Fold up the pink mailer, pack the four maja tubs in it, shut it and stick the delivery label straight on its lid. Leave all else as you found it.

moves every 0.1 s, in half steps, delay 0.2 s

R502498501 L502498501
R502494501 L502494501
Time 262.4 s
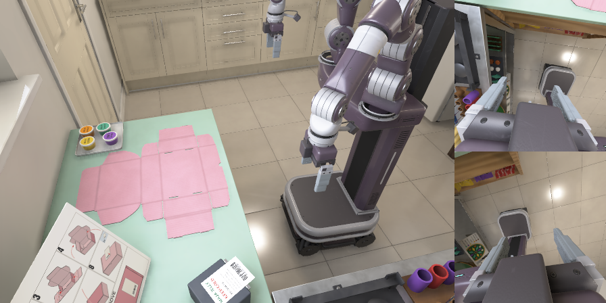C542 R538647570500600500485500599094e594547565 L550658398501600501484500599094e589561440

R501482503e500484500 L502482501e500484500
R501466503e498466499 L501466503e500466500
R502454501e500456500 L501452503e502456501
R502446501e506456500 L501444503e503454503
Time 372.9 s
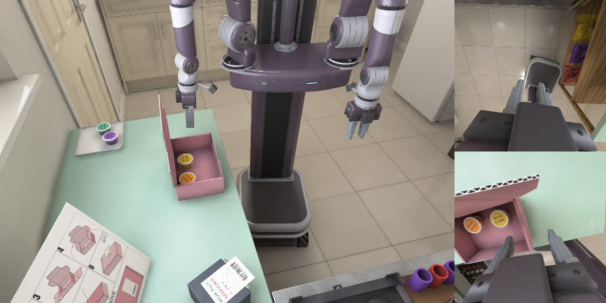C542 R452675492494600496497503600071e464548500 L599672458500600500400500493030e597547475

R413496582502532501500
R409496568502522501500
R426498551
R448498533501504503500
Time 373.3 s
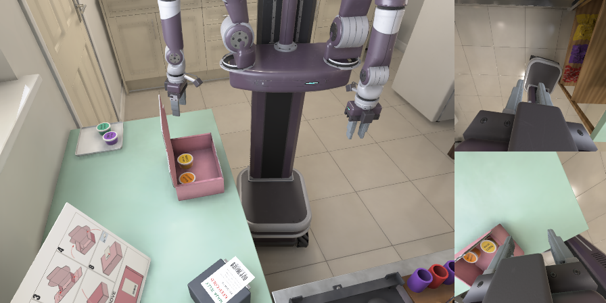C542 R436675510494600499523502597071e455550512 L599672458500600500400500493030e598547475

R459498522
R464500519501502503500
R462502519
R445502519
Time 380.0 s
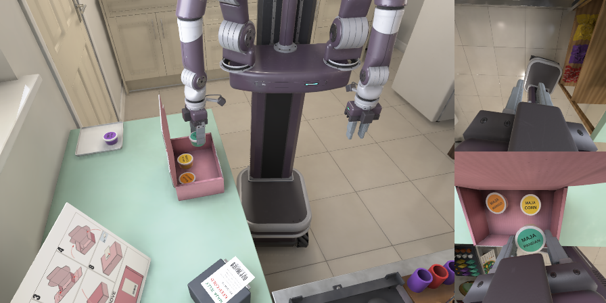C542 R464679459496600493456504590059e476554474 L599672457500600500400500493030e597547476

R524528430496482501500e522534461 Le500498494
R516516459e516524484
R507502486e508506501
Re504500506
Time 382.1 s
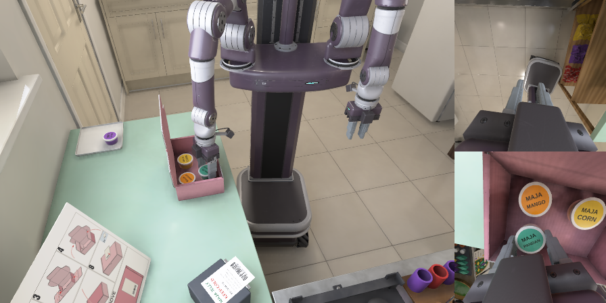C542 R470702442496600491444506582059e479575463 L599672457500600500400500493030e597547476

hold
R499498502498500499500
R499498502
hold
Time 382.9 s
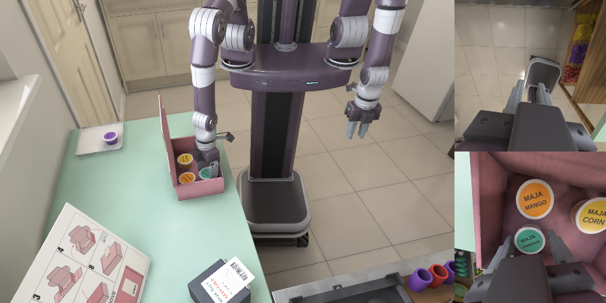C542 R471702442496599490444506582071e479577464 L599672457500600500400500493030e597547476

R490428528500508500500
R479436554503514499500
R470450576504518499500
R464460593504520499500
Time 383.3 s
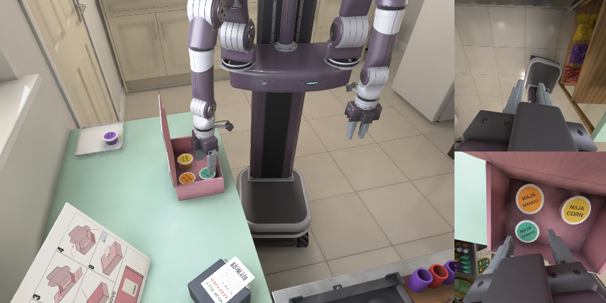C542 R468687449496599491449506586071e479564469 L600672457500600500400500493030e597547476

R464470600504522499500
R464476604505526498500
R464478606504530499500
R464480606504534501500
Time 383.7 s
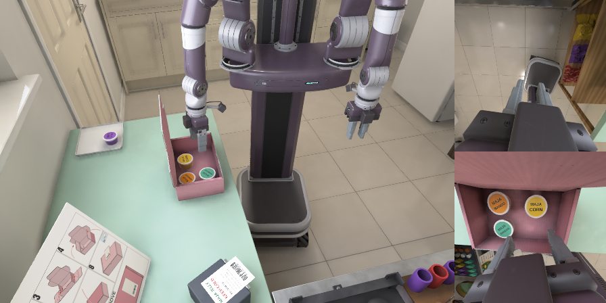C542 R461681467496600494463504593071e475556484 L599672457500600500400500493030e597547476

R464484606502538501500
R464488606502542501500
R459490607502544501500e450482548 Le499500502
R453492606504544501500
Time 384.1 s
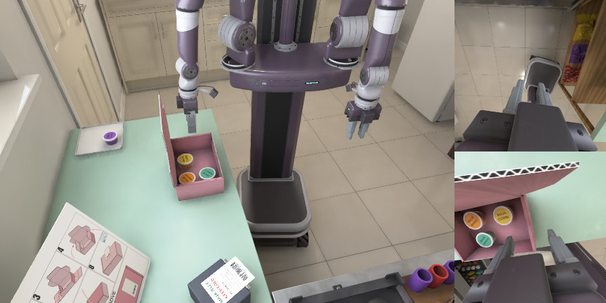C542 R453677488494600496489504599071e473552500 L599672458500600500400500493030e597547476

R442496596504538501500
R433502585504530501500
R418506567504520501500
R405508543
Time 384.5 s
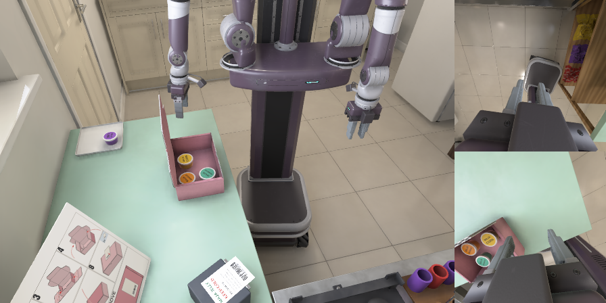C542 R440675507493600498517503599071e463550510 L600672458500600500400500493030e598547476

R398512520504496501500
R396514500504486501500
R397514486502482501500
R398514478501480503500
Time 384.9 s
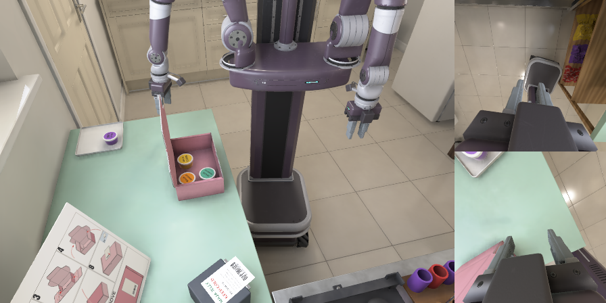C542 R419678512494600499515502599071e451556513 L599672458500600500400500493030e597547476

R397514473501480503500
R398514469501480503500
R399516467501480503500
R401516468501482503500
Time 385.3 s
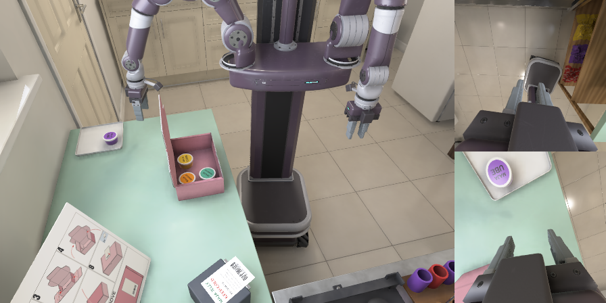C542 R394683506494600499499501600071e440566509 L599672458500600500400500493030e597547476

R407516470501484503500
R411516469499486502500
R422518473499490504500
R437520480
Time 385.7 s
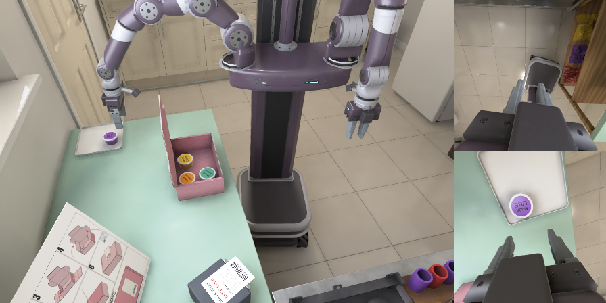C542 R377686500495600499488500599071e430580506 L599672458500600500400500493030e598547476

R463512490
R489502496499500502500
hold
hold
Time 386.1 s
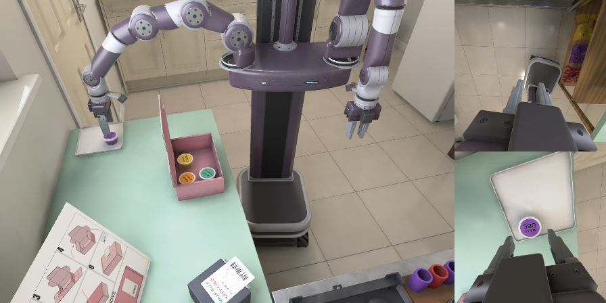C542 R368689497494600499486500599071e426588504 L599672458500600500400500493030e598547476

hold
hold
R500520500
R498538499
R498544499
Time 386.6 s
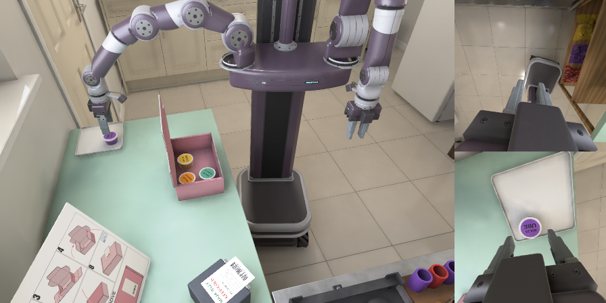C542 R368690497493600499486500599071e426589504 L599672458500600500400500493030e597547476

R498538499
R500536500
R500534500
R499520502
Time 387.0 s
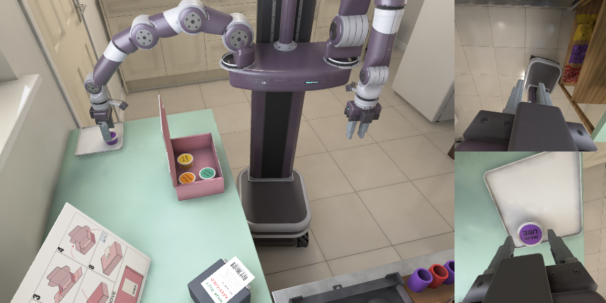C542 R367699497494600499486500599071e425598504 L599672458500600500400500493030e598547476

hold
hold
R502498501500500500484
hold
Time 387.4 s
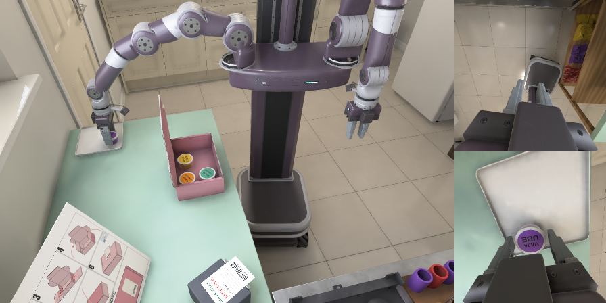C542 R367703497493600499486500599071e424601504 L599672458500600500400500493030e598547476

hold
hold
hold
hold
